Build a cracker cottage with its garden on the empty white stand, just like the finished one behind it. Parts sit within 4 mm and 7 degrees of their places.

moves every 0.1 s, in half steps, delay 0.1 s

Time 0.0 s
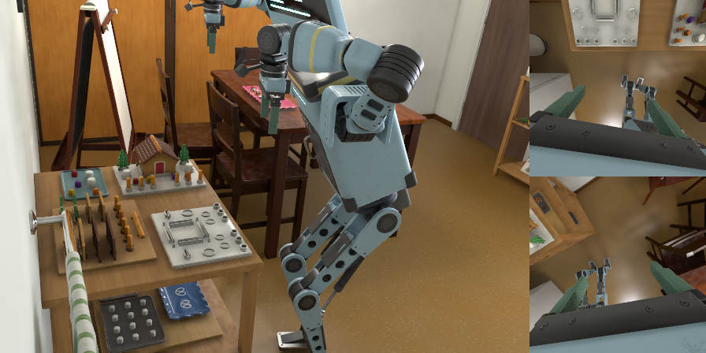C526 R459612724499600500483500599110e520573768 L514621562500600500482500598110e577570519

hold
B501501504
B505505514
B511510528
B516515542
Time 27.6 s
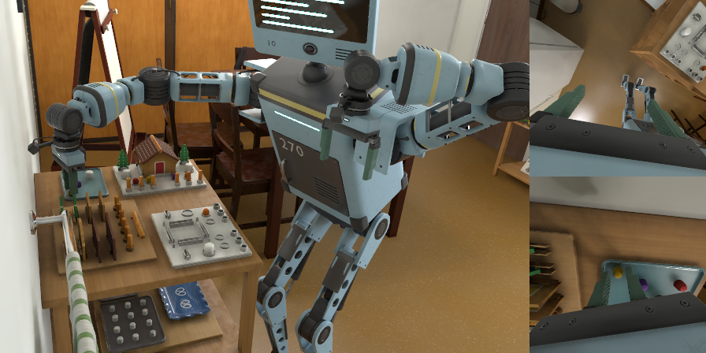C526 R378687571499600500433499574028e426622632 L556621503500600500432500573110e632570501

hold
R500500500500500500488
hold
hold
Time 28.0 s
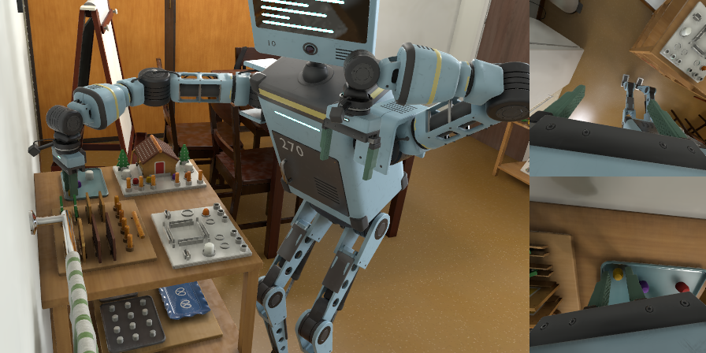C526 R378688571499600500433499574020e426622632 L556621503500600500432500573110e632570501

hold
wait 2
R500492500
R504478497
R513454494
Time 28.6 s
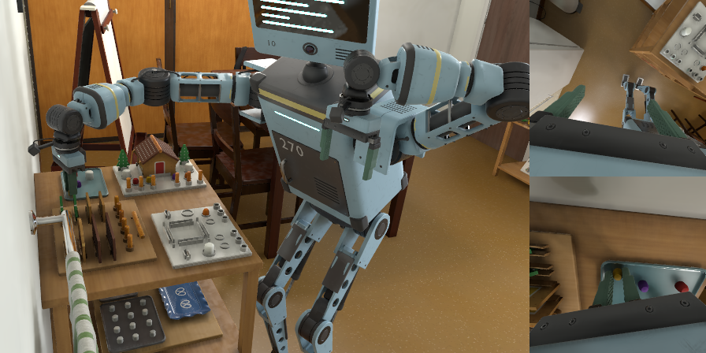C526 R378687571499600500433499574017e426622632 L556621503500600500432500573110e632570501

R531436488
R556432478e501458520
R579442469
R598460461
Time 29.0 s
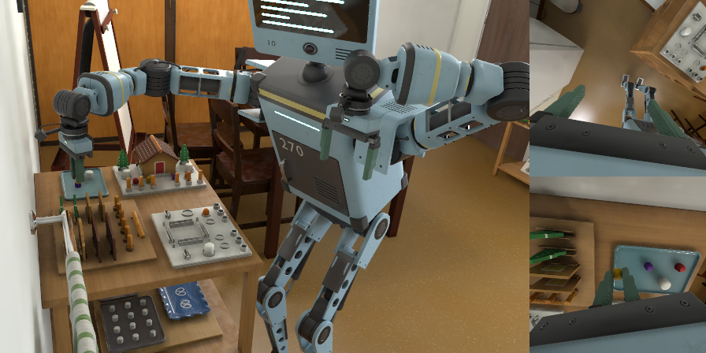C526 R387674568499600500433499574017e426616635 L556621503500600500432500573110e632570501

R611478453
R617492452e504484487
R619496452500500500500
R620498449
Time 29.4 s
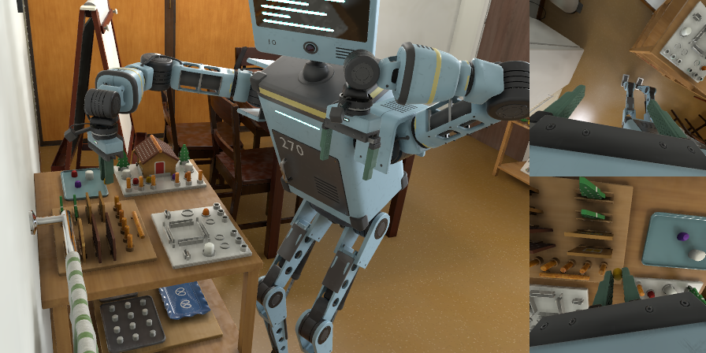C526 R411669558499600500433499574017e426611635 L556621503500600500432500573110e632570501

R623504451
R618500450e513488446
R619500452
R621500451
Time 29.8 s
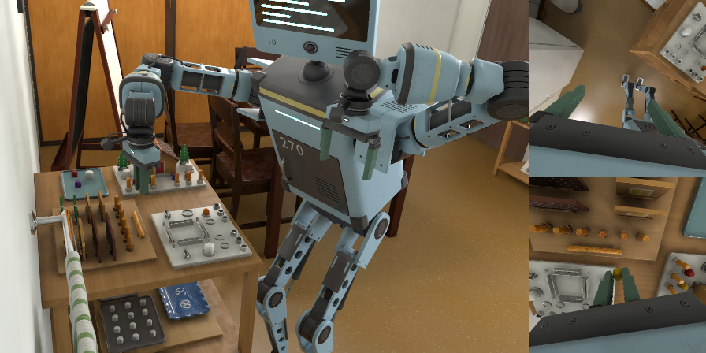C526 R437670548499600500433499574017e428609626 L556621503500600500432500573110e632569501

R620498449500498500500
R620504449e534490423
R619506452
R615522454
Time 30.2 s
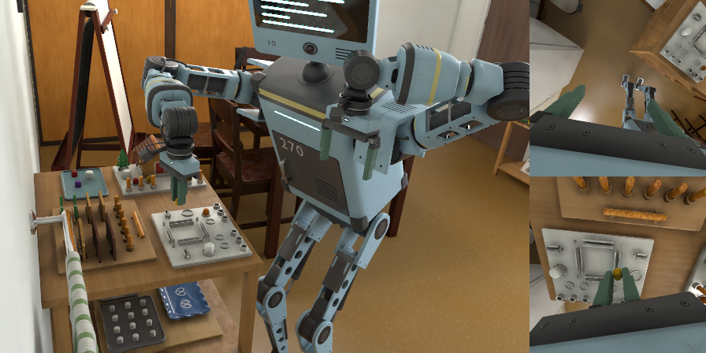C526 R463670537499600500432499574017e434608611 L556621503500600500432500573110e632570501

R607536455
R586546464
R563546473e534516453
R538534485e522512471
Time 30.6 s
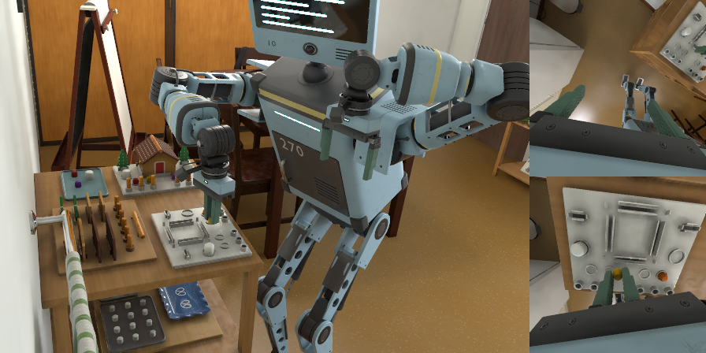C526 R484678529499600500432499574017e443611595 L556621503500600500432500573110e632570501

R519518491
R506508497
hold
hold
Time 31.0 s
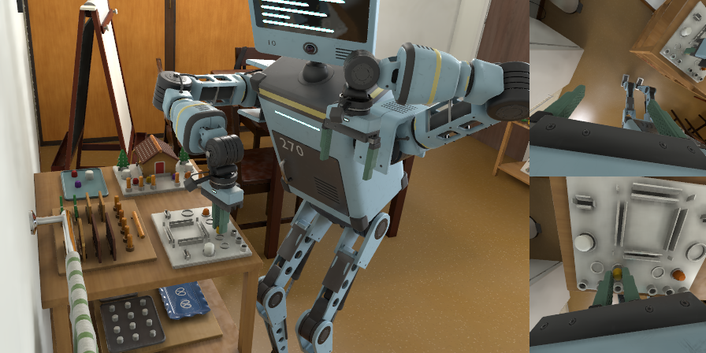C526 R488682527499600500432500574017e446613591 L556621503500600500432500573110e632570501

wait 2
R500504502
R500510502
R500520502500502498500
R500524500
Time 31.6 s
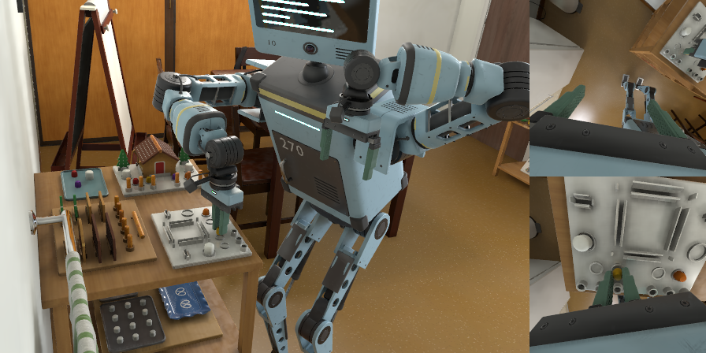C526 R488683528500600500432500574017e446613591 L556621503500600500432500573110e632570501

R500520500500500500500
R500510500
hold
hold
hold
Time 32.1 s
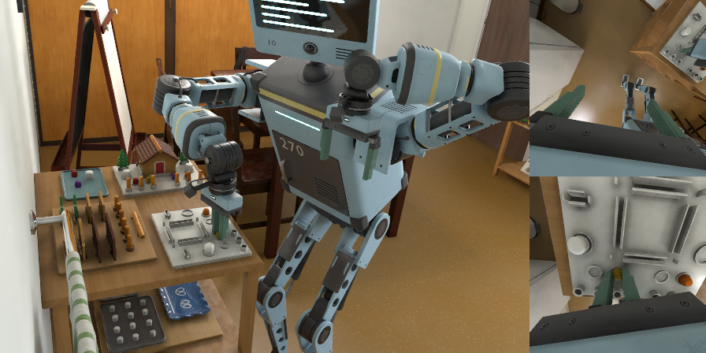C526 R488686528500600500433500574017e446616591 L556621503500600500432500573110e632570501

R502504500500500500512
hold
hold
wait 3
R498488500
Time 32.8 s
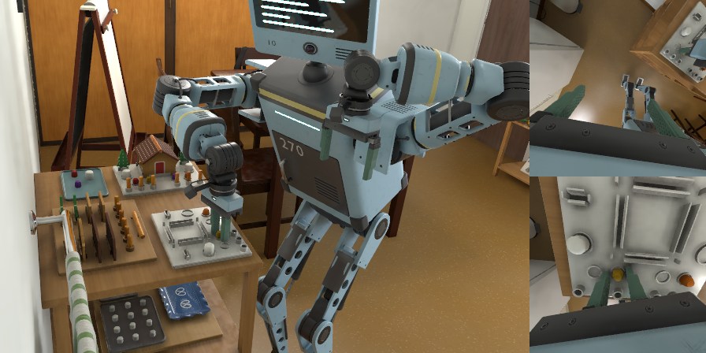C526 R488687528500600500433500574029e446616591 L556621503500600500432500573110e632570501

R498474500
R491460505
R478454513
R451460525e471472542
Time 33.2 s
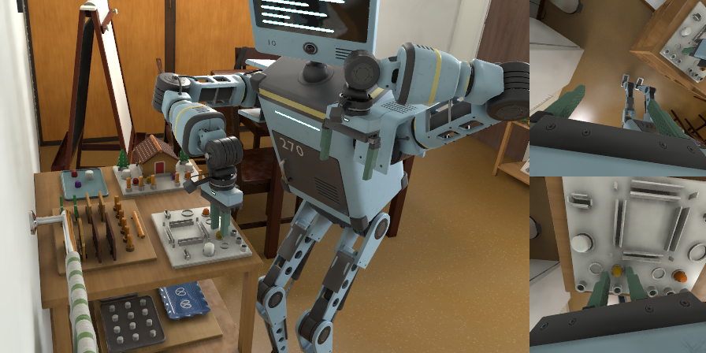C526 R487682528500600500433500574029e445614592 L556621503500600500432500573110e632570501

R426474538
R402486552
R389496559
R381500562e454500593
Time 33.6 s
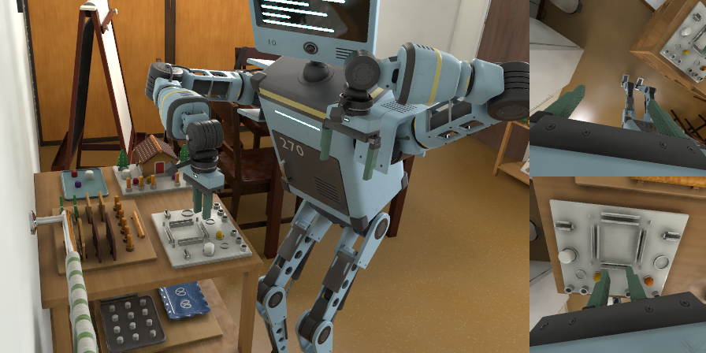C526 R473675536500600499433500574029e437610604 L556621503500600500432500573110e632570501

R380502565e462500592
R380500565e469506587
R378500565e477504582
R378500565
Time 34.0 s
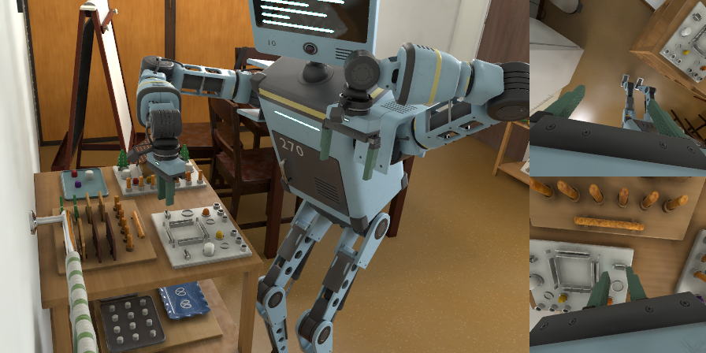C526 R447675549500600499433500574029e429611624 L556621503500600500432500573110e632570501

R379498563
R379500563
R380500565e495506553
R380500565e498502543
